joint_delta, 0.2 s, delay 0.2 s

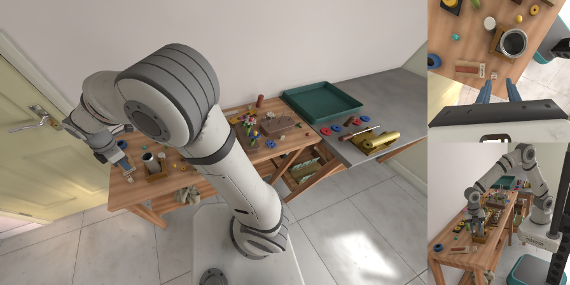R joints -63 26 98 0 56 107, 307 474 138, 0 -1 -100, -70 -71 1, 32. Torso joints 443. Base. Camera -2 145 647, 61 -4 -79, -7 -100 0

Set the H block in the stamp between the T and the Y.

R482578486502431574500
